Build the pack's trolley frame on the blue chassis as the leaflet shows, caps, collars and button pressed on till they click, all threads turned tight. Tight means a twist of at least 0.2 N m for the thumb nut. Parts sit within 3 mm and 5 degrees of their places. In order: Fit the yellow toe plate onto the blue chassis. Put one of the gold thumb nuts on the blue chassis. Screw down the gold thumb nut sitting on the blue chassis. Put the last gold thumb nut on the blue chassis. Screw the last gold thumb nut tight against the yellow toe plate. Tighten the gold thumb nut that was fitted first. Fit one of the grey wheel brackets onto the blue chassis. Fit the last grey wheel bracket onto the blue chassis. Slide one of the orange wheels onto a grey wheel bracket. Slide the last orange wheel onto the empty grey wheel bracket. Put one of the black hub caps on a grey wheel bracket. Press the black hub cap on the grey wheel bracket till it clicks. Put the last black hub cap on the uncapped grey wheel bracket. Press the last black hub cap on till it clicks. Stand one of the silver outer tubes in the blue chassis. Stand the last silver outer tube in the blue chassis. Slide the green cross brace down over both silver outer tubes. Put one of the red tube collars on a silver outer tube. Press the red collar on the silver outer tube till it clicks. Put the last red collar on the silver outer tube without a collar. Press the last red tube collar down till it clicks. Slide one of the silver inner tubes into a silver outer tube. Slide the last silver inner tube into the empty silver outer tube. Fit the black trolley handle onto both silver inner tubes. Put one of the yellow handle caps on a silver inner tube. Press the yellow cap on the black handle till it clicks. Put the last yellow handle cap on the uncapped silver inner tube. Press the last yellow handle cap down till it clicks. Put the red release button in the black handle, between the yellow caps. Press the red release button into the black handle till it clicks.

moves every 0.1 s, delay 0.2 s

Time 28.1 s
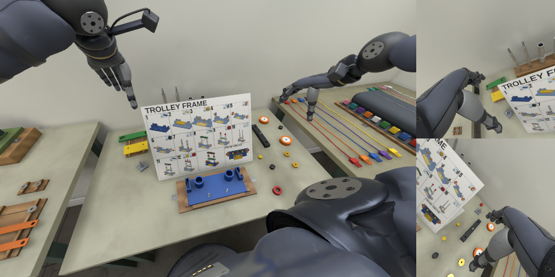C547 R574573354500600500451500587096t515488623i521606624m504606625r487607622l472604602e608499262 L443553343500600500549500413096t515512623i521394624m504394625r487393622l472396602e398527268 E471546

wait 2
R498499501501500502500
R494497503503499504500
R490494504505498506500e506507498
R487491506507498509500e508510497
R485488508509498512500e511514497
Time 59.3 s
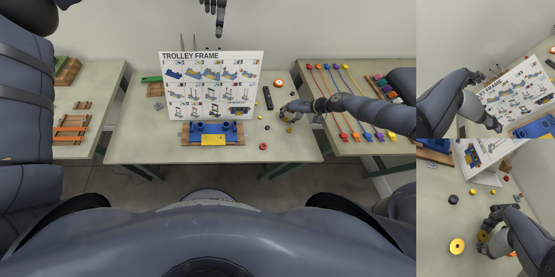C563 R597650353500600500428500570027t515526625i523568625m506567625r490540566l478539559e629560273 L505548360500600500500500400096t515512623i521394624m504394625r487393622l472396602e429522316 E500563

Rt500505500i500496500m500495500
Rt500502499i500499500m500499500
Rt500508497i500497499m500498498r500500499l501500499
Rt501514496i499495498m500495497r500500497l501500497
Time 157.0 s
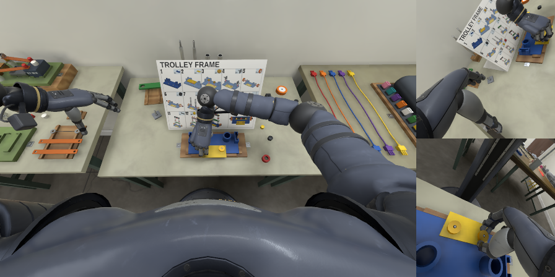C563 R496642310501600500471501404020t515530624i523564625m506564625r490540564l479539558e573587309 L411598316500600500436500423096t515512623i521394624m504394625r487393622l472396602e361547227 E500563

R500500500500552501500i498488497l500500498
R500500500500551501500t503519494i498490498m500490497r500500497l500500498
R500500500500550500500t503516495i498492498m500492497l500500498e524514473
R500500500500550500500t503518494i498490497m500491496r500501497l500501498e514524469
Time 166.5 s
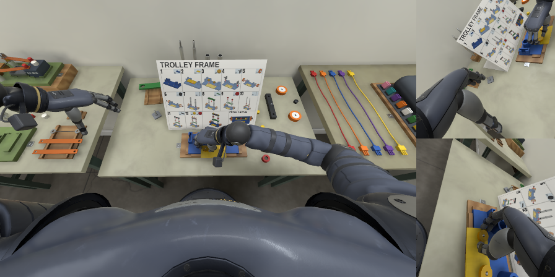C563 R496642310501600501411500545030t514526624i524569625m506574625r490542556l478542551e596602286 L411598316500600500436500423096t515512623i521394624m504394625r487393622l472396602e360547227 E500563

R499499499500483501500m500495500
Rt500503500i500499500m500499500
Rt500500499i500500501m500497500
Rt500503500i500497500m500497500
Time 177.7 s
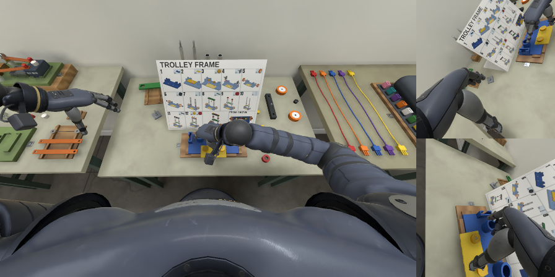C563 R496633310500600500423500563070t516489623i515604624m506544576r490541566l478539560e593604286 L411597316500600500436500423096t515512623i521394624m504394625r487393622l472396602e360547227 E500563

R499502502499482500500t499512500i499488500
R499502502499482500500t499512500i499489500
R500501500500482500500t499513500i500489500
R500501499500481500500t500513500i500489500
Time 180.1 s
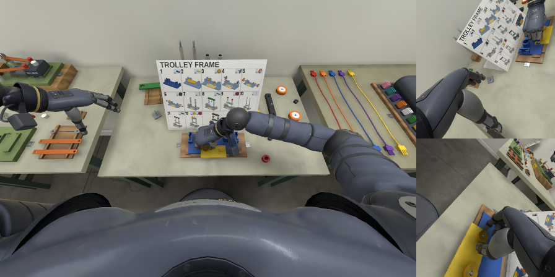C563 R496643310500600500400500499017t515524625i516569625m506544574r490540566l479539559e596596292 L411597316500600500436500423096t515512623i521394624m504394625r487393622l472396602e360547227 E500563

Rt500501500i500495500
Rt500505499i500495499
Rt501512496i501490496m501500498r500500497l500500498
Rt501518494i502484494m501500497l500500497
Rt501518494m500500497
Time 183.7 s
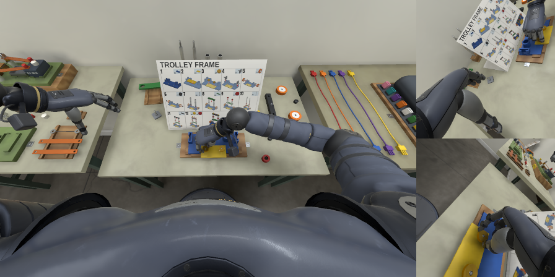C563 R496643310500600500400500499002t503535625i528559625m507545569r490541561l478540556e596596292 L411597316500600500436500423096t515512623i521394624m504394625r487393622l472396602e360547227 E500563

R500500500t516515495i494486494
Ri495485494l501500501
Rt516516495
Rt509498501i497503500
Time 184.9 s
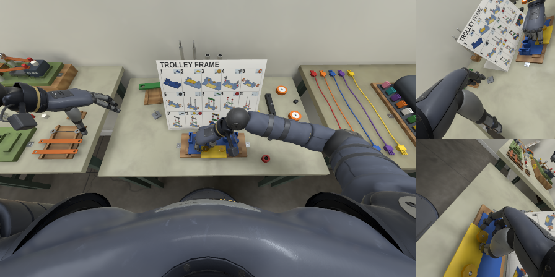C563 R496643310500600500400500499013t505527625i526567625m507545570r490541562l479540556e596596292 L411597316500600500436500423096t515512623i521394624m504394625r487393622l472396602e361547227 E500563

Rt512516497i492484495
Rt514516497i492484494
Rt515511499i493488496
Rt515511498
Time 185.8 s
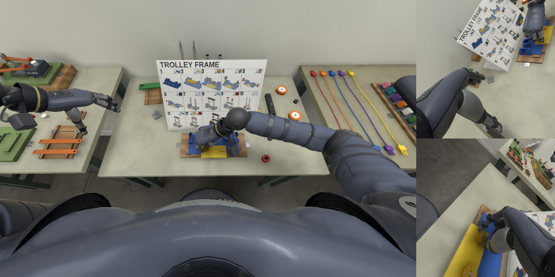C563 R496643310500600500400500499003t503534625i527559625m507545570r490541562l479540557e596596292 L411597316500600500436500423096t515512623i521394624m504394625r487393622l472396602e360547227 E500563

Rt515514496
Ri496487495
Rt509512497i498490496
Rt504501500i500500499
Rt502495500i503506500
Rt503494501i501506500
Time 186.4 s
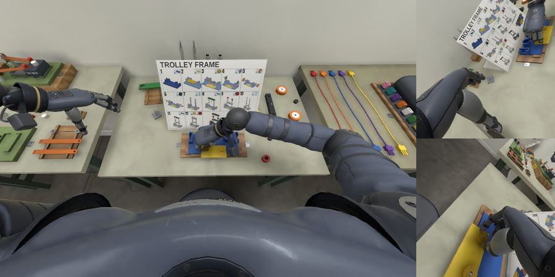C563 R496643310500600500400500498005t504533624i523561625m507545570r490541562l479540557e596596292 L411597316500600500436500423096t515512623i521394624m504394625r487393622l472396602e360547227 E500563

Rt505495500i497506500
Rt507496500i493504500
Rt509498500i492502500
Rt499500500i501500500
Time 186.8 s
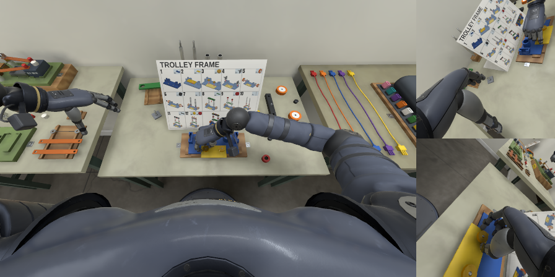C563 R496643310500600500400500499013t506527624i524567625m507545570r490541562l479540557e596596292 L411597316500600500436500423096t515512623i521394624m504394625r487393622l472396602e360547227 E500563

Rt501500500i498500500m500499503r500499501l500500501
Rt502499500i497500500m500499505r499500502l500499503
Ri496500501
R500500500500503500500i497501500r500500502
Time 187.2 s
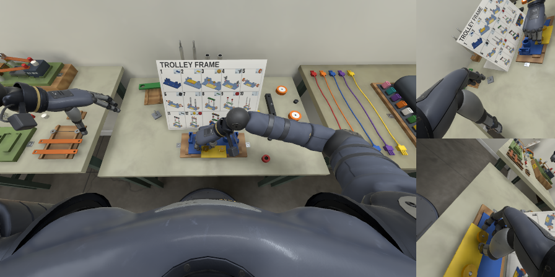C563 R496643310500600500400500499016t511526624i519569625m507544571r491541563l479540557e596596292 L411597316500600500436500423096t515512623i521394624m504394625r487393622l472396602e360547227 E500563

R501500500500507500500t501499500
R501500499500510500500i499500500
R501500499500512500500r500499501
R500500500500509500500
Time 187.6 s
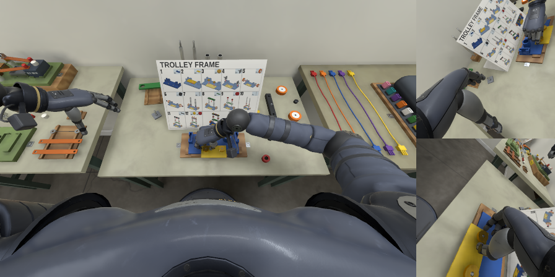C563 R496643310500600500400500504017t515524624i515570625m507544574r490541565l479539560e597596291 L411597316500600500436500423096t515512623i521394624m504394625r487393622l472396602e361547227 E500563

R500500500500504500500
hold
hold
Rt500504500i500495500
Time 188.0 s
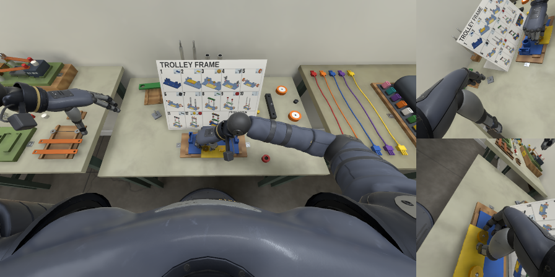C563 R496643310500600500401500516018t515524624i515570625m507544574r490540566l479539560e597598289 L411597316500600500436500423096t515512623i521394624m504394625r487393622l472396602e360547227 E500563

hold
Rt500504500i500495500
Rt500504500i500494500
Rt500504500i500499500
Rt501503499i501495498
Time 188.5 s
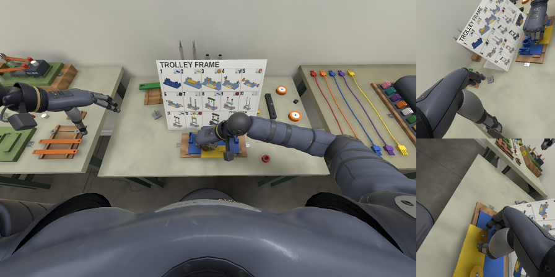C563 R496643310500600500401500516012t515528624i515566626m507544574r490540566l479539560e597598289 L411597316500600500436500423096t515512623i521394624m504394625r487393622l472396602e360547227 E500563

Rt501509497i502489496m500500497r500501498l500500498
Rt502515495i503483494r500500497
Rt501516496i502483495m500500497r500500497l501500497
Rt501515496m500500497r500500497
Rm500500497r500500497l501501497
Ri503484495m500500497r500500497
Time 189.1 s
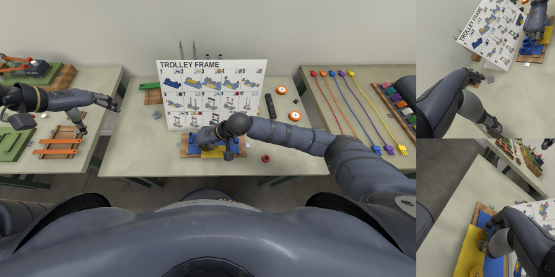C563 R496643310500600500401500516010t515529624i515564625m507544571r490540563l479539557e597598289 L411597316500600500436500423096t515512623i521394624m504394625r487393622l472396602e361547227 E500563

Rm500500497r500500497l500500498
Rm500500497r500500497l500500498
hold
Rm500500497r500501498l500501498
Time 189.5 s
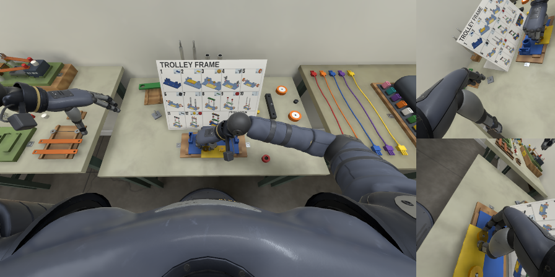C563 R496643310500600500401500516010t515529624i516564625m507544568r490540560l479540554e597598289 L411597316500600500436500423096t515512623i521394624m504394625r487393622l472396602e360547227 E500563

hold
hold
Rm500501498r499501499l500501499
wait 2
Rr500501499
hold
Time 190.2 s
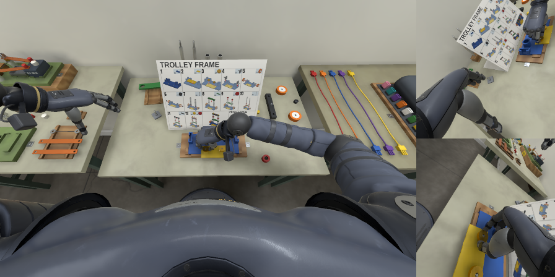C563 R496643310500600500401500516010t515529624i516564625m507545563r490542557l478542551e597598289 L411597316500600500436500423096t515512623i521394624m504394625r487393622l472396602e360547227 E500563

hold
Rt501509497i501491497m500500501r500499501l500500501
Rt500496500i500504500m500500502r500499502l500499502
Rt498495500i502505500m500500503r500499503
Rt493497500i507503500m500500503r500500503l501499502
Rt488502500i512498500l501500502
Rt485507500i513493500m500500502r500500502
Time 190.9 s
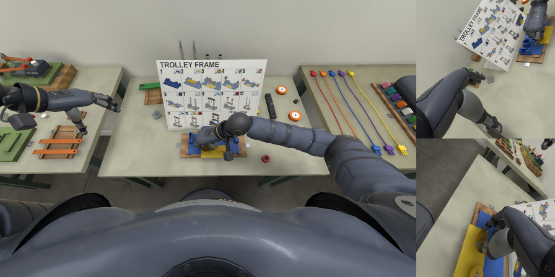C563 R496643310500600500401500516016t514526624i517567625m507545565r490541559l478541553e597598289 L411597316500600500436500423096t515512623i521394624m504394625r487393622l472396602e360547227 E500563

Rt490508500i509492500
Rt500511500i501490499m500500502l500500501
Rt510515498i494486496r500500501
Rt514517497i491483494l500500501
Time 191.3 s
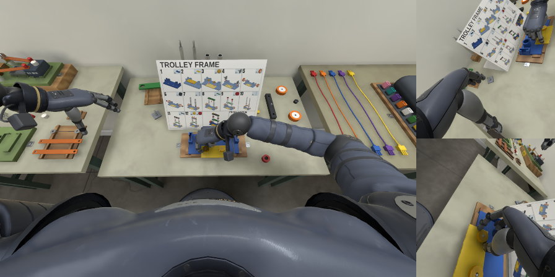C563 R496643310500600500401500516008t500530624i531562625m507545567r490541561l479541555e597598289 L411597316500600500436500423096t515512623i521394624m504394625r487393622l472396602e360547227 E500563

Rt514510499i492487496
Rt514509498
Rt514510498i493487495r500499501
R500500500t515511497i494486494m500500501
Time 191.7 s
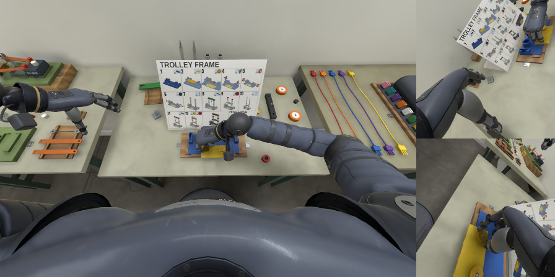C563 R496643310500600500401500516001t503536624i528558626m507545569r490541562l478541556e597598289 L411597316500600500436500423096t515512623i521394624m504394625r487393622l472396602e360547227 E500563

Rt516512496i494486493
Rt516513496i493486493
Rt517514495
hold
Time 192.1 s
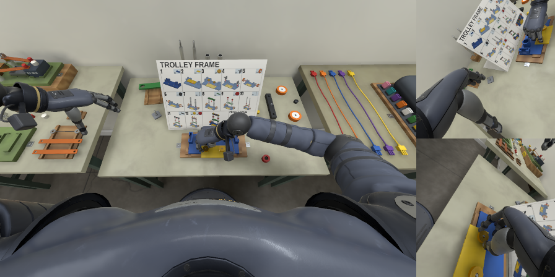C563 R496643309500600500401500516003t503534623i525559625m507545569r490540563l478541556e597598289 L411597316500600500436500423096t515512623i521394624m504394625r487393622l472396602e361547227 E500563

Ri497485494l500500501
Rt510496501i498503500
Rt509493501i498506500
Ri499506500
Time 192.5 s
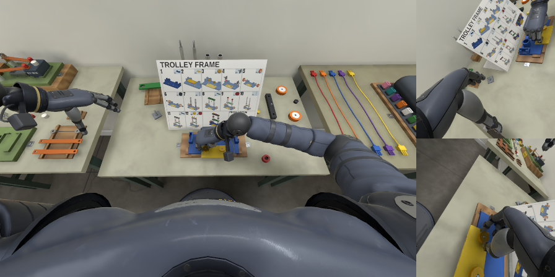C563 R496643309500600499401500515006t502532623i520561625m507545569r490540563l478541556e597598289 L411597316500600500436500423096t515512623i521394624m504394625r487393622l472396602e361547227 E500563

Rt500497501i504502500
Rt492502500i508499500
Rt489505500i511495500
Rt490507500i509493500
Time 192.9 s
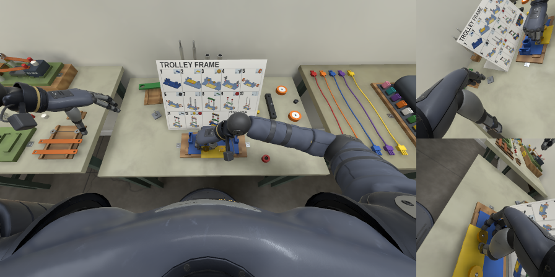C563 R496643310500600500401500516016t510525624i521567626m507545569r490540563l478541557e597598289 L411597316500600500436500423096t515512623i521394624m504394625r487393622l472396602e360547227 E500563

Rt497509500i503492499
Rt507513499i496487497
Rt513516498i491483495
Rt516510499i492486496
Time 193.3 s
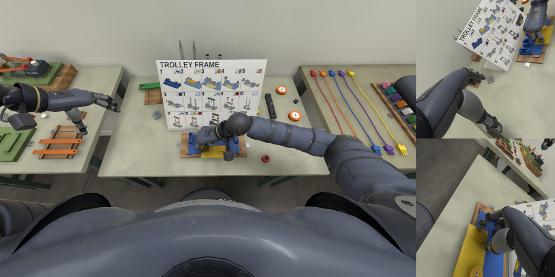C563 R496643310500600500401500516004t499534624i531559625m507545569r490540563l478541557e597598289 L411597316500600500436500423096t515512623i521394624m504394625r487393622l472396602e360547227 E500563

Ri493487495
Rt514510498
Ri493487494
Rt514511497
Rt515512497i493487494
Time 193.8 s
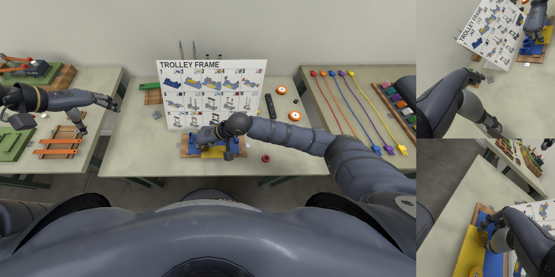C563 R496642310500600500401500516002t503535624i529558626m507545569r490540563l478541557e597598289 L411597316500600500436500423096t515512623i521394624m504394625r487393622l472396602e360547227 E500563

hold
Rt515513496i495487494
hold
Rt512516495i496485493
Rt509508498i498491496
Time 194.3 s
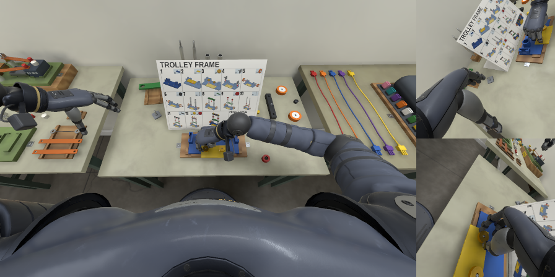C563 R496643309500600500401500516004t503534623i524560625m507545569r490540563l478541557e597598289 L411597316500600500436500423096t515512623i521394624m504394625r487393622l472396602e361547227 E500563

Rt504498500i500502499
Rt503493501i502506500
Rt504493501i500506500
Rt505494501i496504501
Rt507496500i493503500
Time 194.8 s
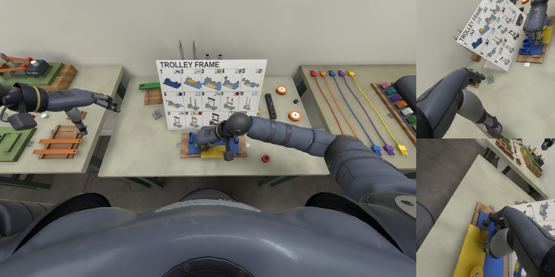C563 R496643310500600500401500516010t505529623i525564625m507545569r490540563l478541557e597598289 L411597316500600500436500423096t515512623i521394624m504394625r487393622l472396602e360547227 E500563

Rt508498500i492502500
Rt499500500i501500500
Rt502500500i498501500m500499504r500500502l500499501
Rt502500500i497501500l500500501
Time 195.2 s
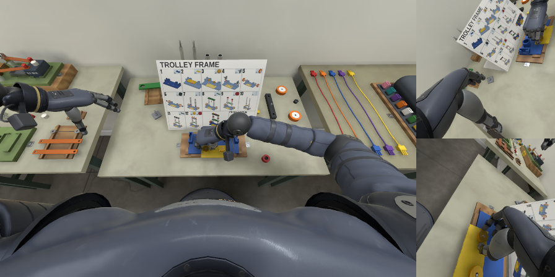C563 R496643310500600500401500516017t513525624i517568625m507545569r490540563l478541557e597598289 L411597316500600500436500423096t515512623i521394624m504394625r487393622l472396602e360547227 E500563

Rt504498500i496502500m499499504r500500502l500500501
R500493500i498502500r500500502l501500501
R500483500
R501478500500499500500l501499502
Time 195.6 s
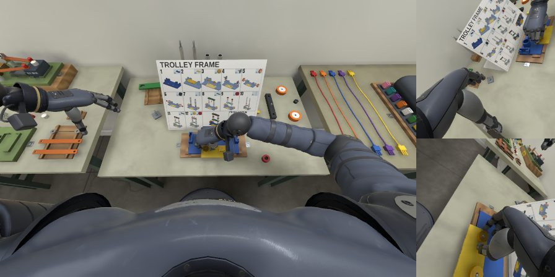C563 R496642310500600500401500516018t514524624i516570625m506544574r490540565l478540558e597598289 L411597316500600500436500423096t515512623i521394624m504394625r487393622l472396602e360547227 E500563

R502478499500496500500l500499501
R509483500500492500500
R517491501500487500500
R526498501500485501500
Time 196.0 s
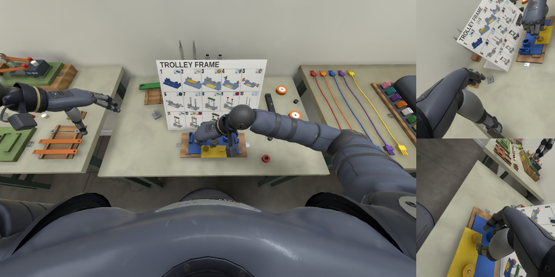C563 R496634310500600500401500514019t515523624i515571625m506544574r490540566l479539559e598595291 L411597316500600500436500423096t515512623i521394624m504394625r487393622l472396602e360547227 E500563

R532504500500484501500
R531507500500486500500
R525508500500489500500
R515505500500494500500
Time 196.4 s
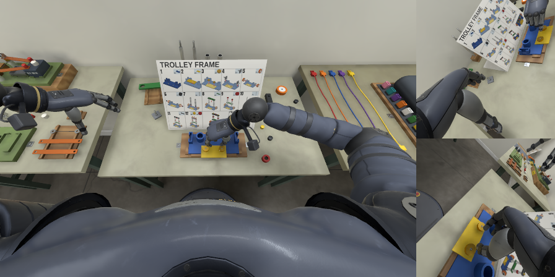C563 R507633310499600500400499492019t515523624i515571625m506544574r490540566l478539559e606589289 L411597316500600500436500423096t515512623i521394624m504394625r487393622l472396602e360547227 E500563

hold
hold
R500508500499500499500e498499502
R500516500499499499500
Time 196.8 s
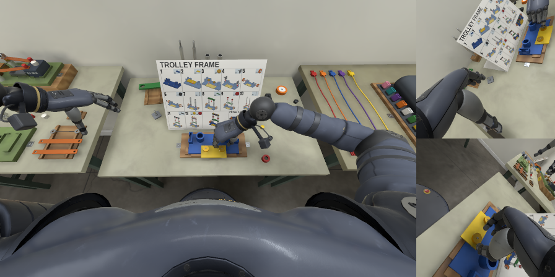C563 R514635310499600501402499482019t515523624i515571625m506544574r490540566l478539559e610586286 L411597316500600500436500423096t515512623i521394624m504394625r487393622l472396602e360547227 E500563

R499518500
R499516500
R500510500
hold
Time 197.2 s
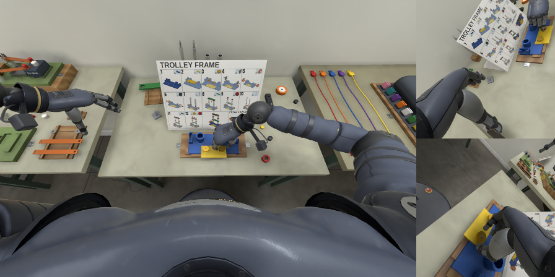C563 R513640310500600499402500481019t515523624i515571625m506544574r490540566l478539559e609588286 L411598316500600500436500423096t515512623i521394624m504394625r487393622l472396602e360547227 E500563

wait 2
Rt500504500i499496500
hold
Ri500496500
Rt500503500i500495500
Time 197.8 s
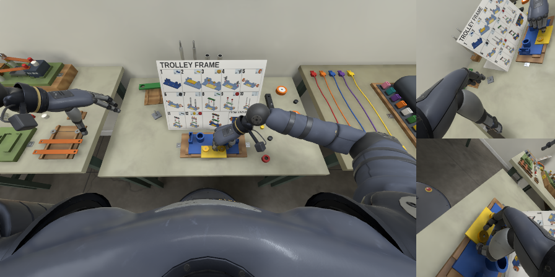C563 R513643310500600500402500481019t515523624i515571625m506544574r490540566l478539559e609589286 L411598316500600500436500423096t515512623i521394624m504394625r487393622l472396602e360547227 E500563

Ri500495500
Rt500498501i500499500
R500500500t501505499i501494498m500500499r500500499
Rt501512497i502488496m500500497r500500497l501500497
Rt501514496i502486495
Rt500507498i501492498m500500497r500500497
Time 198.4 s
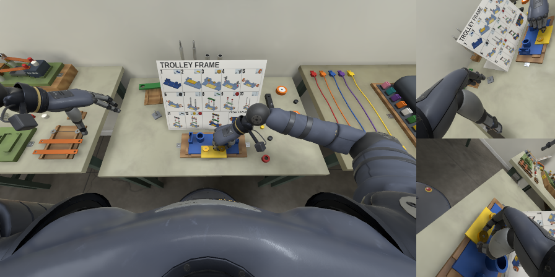C563 R513643310500600500402500481013t515527624i515566625m506543574r490540566l479539559e609589286 L411598316500600500436500423096t515512623i521394624m504394625r487393622l472396602e361547227 E500563

Rt500505499i501494499m500500497r500500497l501500498
Rm500500497r500500497l500500498
Rm500500497r500500497l500500498
Rm500500497r500500497l500500498
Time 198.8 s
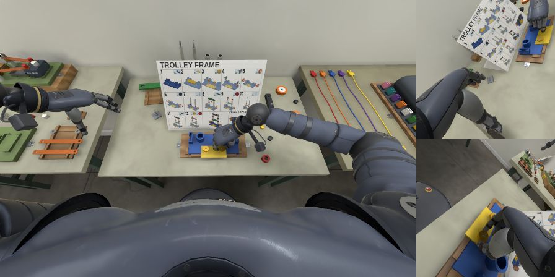C563 R513643310500600500402500481012t515528624i515565625m506544570r490540562l479539556e609589286 L411598316500600500436500423096t515512623i521394624m504394625r487393622l472396602e360547227 E500563

hold
Rm500500497r500501498l500501498
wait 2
Rm500501499r499501499l500501499
hold
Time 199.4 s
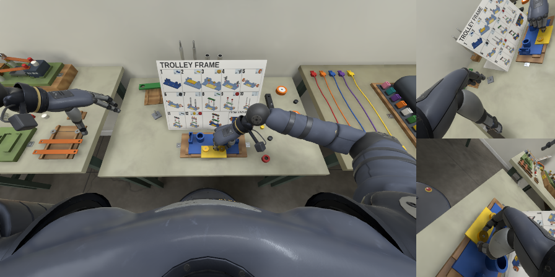C563 R513643310500600500402500481012t515527624i515565625m506544565r491540558l479540553e609589286 L411598316500600500436500423096t515512623i521394624m504394625r487393622l472396602e360547227 E500563

hold
Rr500502499
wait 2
Rt501509498i501491498m500500501r500499501l500500501
Rt500496500i500504500m500500502r500498502l500500502
Rt498495500i502505500m500500503r500498503l500499502
Rt492497500i507503500m500500503r500499503l501499502
Rt487502500i513498500m500500503l501499502
Rt485507500i515493500r500500502
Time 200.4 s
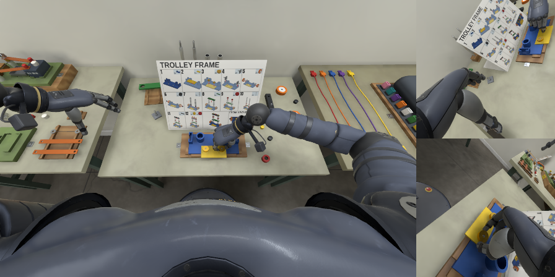C563 R513643310500600500402500481016t515525624i516568625m506545566r490541558l478541553e609589286 L411598316500600500436500423096t515512623i521394624m504394625r487393622l472396602e360547227 E500563

Rt490508500i510492500m500500502
Rt499511500i501490499r500500501l500500501
Rt509515499i493485496r500500501
Rt513517497i490483494m500500501l500500501
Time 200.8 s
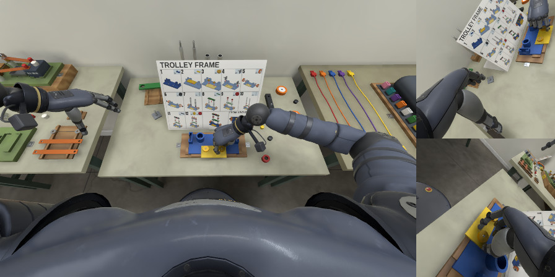C563 R513643310500600500402500481010t499529624i532564626m506545569r490540561l479540555e609589286 L411598316500600500436500423096t515512623i521394624m504394625r487393622l472396602e360547227 E500563

Rt515510499i493488496r500500501
hold
Rt515510498i494488495
Rt513511496i493488494r500500501
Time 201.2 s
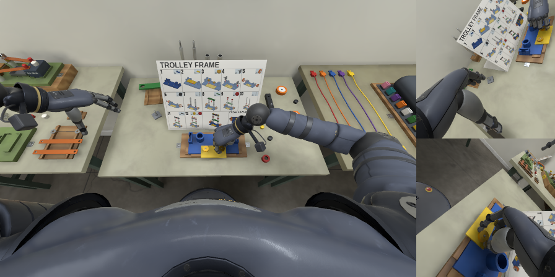C563 R513643310500600500402500481001t501535624i528558625m506544570r490540562l478540556e609589286 L411598316500600500436500423096t515512623i521394624m504394625r487393622l472396602e360547227 E500563

Rt514512496
Rt514513495i494487494
Rt513514495i494486494m500500501
Rt513515495l500500501
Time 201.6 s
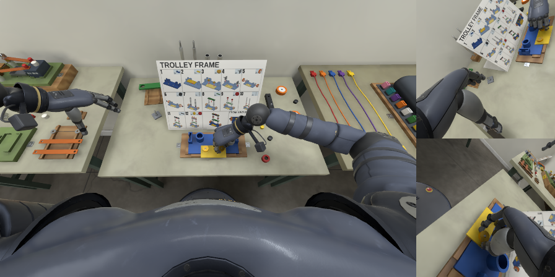C563 R513643309500600499402500481006t506532624i525560625m506544570r490540563l478540556e609589286 L411598316500600500436500423096t515512623i521394624m504394625r487393622l472396602e360547227 E500563

hold
Rt504497500i498504500
Rt503494500i499507500
Rt503494500i500507500
